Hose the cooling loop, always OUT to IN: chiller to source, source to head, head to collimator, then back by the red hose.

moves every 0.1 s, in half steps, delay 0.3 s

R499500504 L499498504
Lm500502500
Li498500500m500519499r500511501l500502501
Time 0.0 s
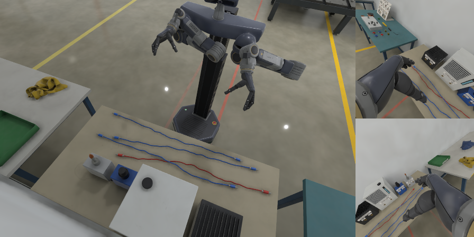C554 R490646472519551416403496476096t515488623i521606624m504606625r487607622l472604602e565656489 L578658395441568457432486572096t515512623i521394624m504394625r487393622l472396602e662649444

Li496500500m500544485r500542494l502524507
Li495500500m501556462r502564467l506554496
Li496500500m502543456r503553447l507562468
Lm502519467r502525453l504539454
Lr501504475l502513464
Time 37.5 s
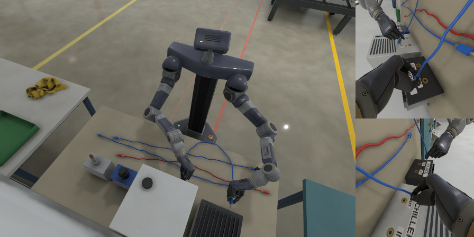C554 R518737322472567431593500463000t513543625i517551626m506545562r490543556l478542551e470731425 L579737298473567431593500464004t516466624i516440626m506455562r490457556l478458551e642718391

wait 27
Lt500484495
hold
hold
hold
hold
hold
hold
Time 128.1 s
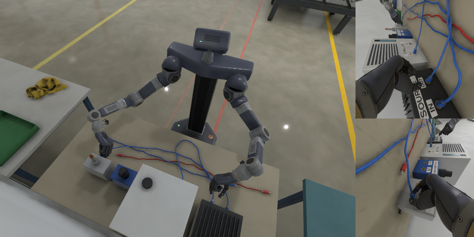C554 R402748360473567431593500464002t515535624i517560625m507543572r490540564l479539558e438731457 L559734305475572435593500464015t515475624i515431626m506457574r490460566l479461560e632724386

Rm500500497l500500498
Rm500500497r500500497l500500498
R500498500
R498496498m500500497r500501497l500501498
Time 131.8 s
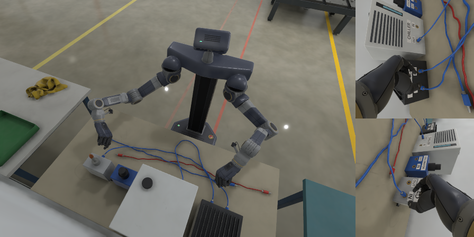C554 R402732371463577448580499440016t515525625i516569625m506543573r490540564l478539560e435730464 L570729316511586451597501524015t515475624i515431626m506457574r490460566l479461560e642716391

R493488531510532490500 L516498512504472501500
R493492531508532491500 L518500512503472503500
R491494531506534493500 L517502514502470502500
R491496531506534493500 L515502514502470500500
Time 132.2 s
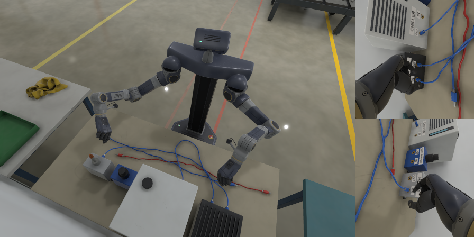C554 R401729378458583463564498423016t515525625i516569625m506544574r490540566l478539560e434731468 L574728319521588457589501545015t515475624i515431626m506457574r490460566l479461560e644714391

R490498528506534493500 L516502512504470501500
R488500528503534495500 L516504512502472502500
R488500528503534495500 L516508512502472502500
R488502528501534496500 L518510510502470500500e497494495
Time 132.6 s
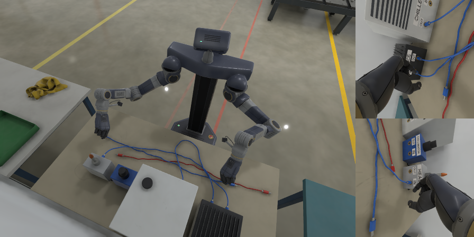C554 R398728385456587479541499409016t515525625i516569625m506544574r490540566l478539560e434732471 L578729321529589465576501565015t515475624i515431626m506457574r490460566l479461560e645714392

R486504526501534496500 L516512510502470500500e493490492
R485506523501536496500 L516514510502470500500
R485508523502536498500e500504508 L516520510502472500500
R487514524502534498500e502508511 L514528509500472498500
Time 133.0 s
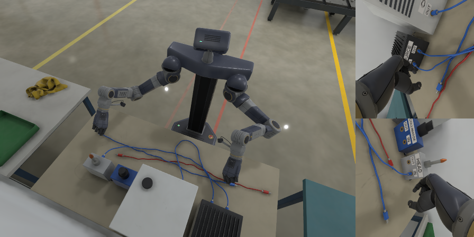C554 R395729392455589491516498401016t515525625i516569625m506544574r490540566l478539560e435734473 L581731323535590473560501580015t515475624i515431626m506457574r490460566l479461560e644713391

R485518523500534498500 L514532509500472498500
R485526521500534500500 L511534506500474498500
R485532521502534500500 L510536502500480498500
R486538517502530500500 L508532502500486498500
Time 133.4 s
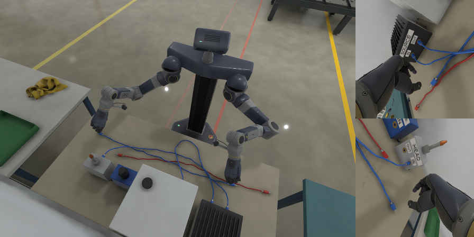C554 R392733397456590504489499401016t515525625i516569625m506544574r490540566l478539560e435736475 L585737326540590482541500591015t515475624i515431626m506457574r490460566l479461560e643715390

R489538512502524502500 L506528501500488498500
R492536509500518502500 L504518501498492500500
R494530507500512502500 L502512502498496500500
R497522505502508502500
